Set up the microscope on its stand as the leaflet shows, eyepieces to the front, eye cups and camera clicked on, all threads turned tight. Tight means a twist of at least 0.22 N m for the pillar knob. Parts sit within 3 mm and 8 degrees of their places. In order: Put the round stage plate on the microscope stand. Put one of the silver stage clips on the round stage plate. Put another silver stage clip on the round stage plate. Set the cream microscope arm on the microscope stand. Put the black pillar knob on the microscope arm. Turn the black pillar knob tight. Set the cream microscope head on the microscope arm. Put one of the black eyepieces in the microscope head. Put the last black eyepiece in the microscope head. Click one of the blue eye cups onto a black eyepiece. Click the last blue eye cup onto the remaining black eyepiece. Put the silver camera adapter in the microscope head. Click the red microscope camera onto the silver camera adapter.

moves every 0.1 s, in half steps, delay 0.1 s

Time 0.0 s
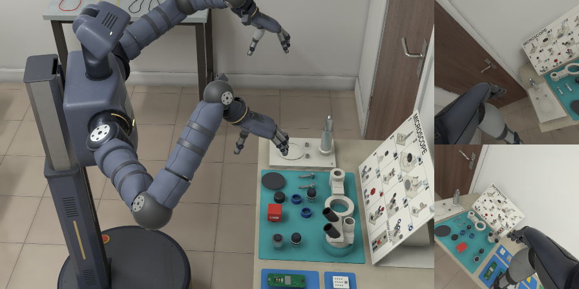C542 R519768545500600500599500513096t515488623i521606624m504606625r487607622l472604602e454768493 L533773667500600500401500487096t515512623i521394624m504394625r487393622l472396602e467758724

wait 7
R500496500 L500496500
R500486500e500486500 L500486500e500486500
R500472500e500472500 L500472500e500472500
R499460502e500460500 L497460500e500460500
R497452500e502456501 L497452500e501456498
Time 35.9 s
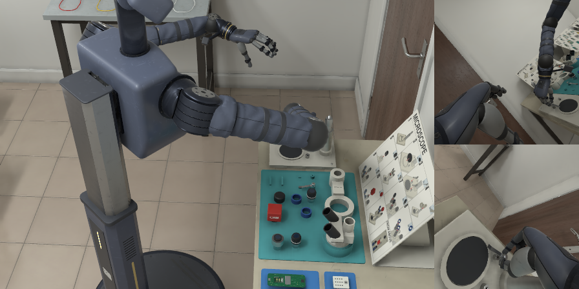C542 R569859658535594496512500599001t515534624i516557626m506544566r490542559l479541554e556775565 L530809709557576469437565543096t515512623i521394624m504394625r487393622l472396602e416787708

R500510500
R500510500
R501508498
R501508498
R500508500
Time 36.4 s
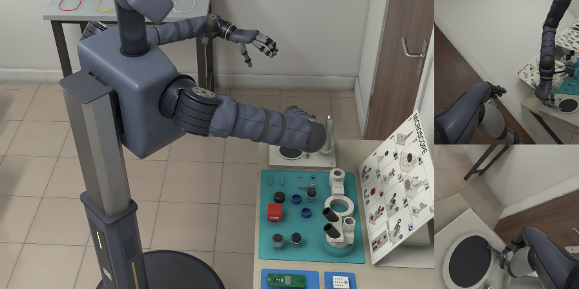C542 R569862658535594496512500599001t515534624i516557626m506544566r490542559l479541554e555777566 L530809709557576469437565543096t515512623i521394624m504394625r487393622l472396602e416787708

R498508499
R498508499
hold
R500500500t502506498i501494498
Rt503507498m500500499r500501499l500500499
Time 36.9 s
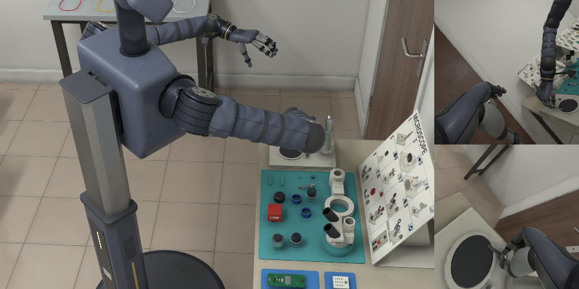C542 R569863658535594496512500599001t515534624i516557626m506544566r490542559l479541554e554778566 L529809709557576469437565543096t515512623i521394624m504394625r487393622l472396602e416787708

Rm500501498
Rr500501498l500501499
Rt501507498
hold
Rt501506498
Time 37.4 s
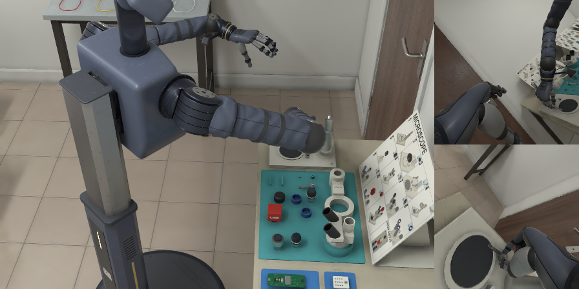C542 R569863658535594496512500599001t516535624i516557626m506545565r490543557l478541552e554777566 L530809709557576469437565543096t515512623i521394624m504394625r487393622l472396602e416787708

Rt500502499i500498499
Rt500499500i500501500
Rt500498500i500502500
Rt501497500i500503500
Rt500496500i499504500
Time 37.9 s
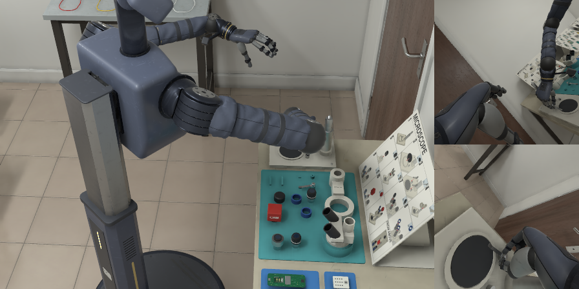C542 R569863658535594496512500599004t516532624i516559625m507545565r490543557l478541552e554777566 L530809709557576469437565543096t515512623i521394624m504394625r487393622l472396602e416787708

Rt500496500i499506500m500500502r500500502l500499502
Ri499505500m500501504r500500504
Rm500499506r500498506l501498503
Rm500500504r500499504l501499503
Rl500500502
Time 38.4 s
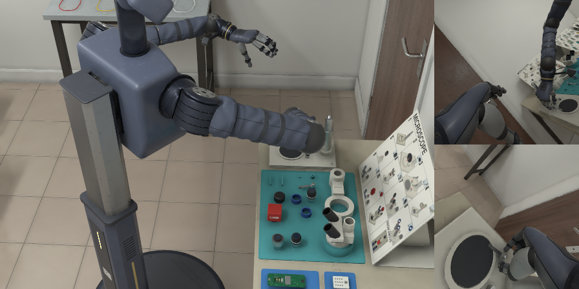C542 R569863658535594496512500599011t516529624i515565626m507544570r490541562l479540555e554777566 L530809709557576469437565543096t515512623i521394624m504394625r487393622l472396602e416787708

Rm500500502r500500502l500500502
Rl500500502
R498498499m500500502
Rr500499501l500500502
R500486500m499500502
R501472498r500499501
R501460486498502499500m500499501
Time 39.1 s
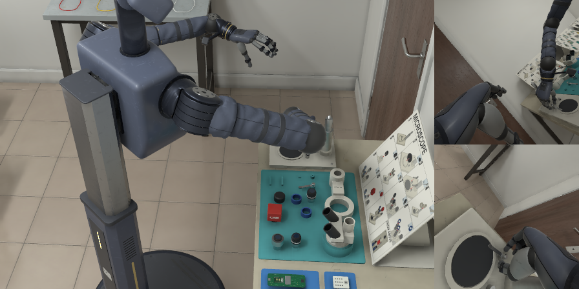C542 R569862658535594496512500599011t516528624i515565626m506544573r490540565l478539559e555777566 L530809709557576469437565543096t515512623i521394624m504394625r487393622l472396602e416787708

R501454470498504499500
R501456450498508496500
R499464430498510493500
R497472416499510492500
R499480408499510492500e503482423
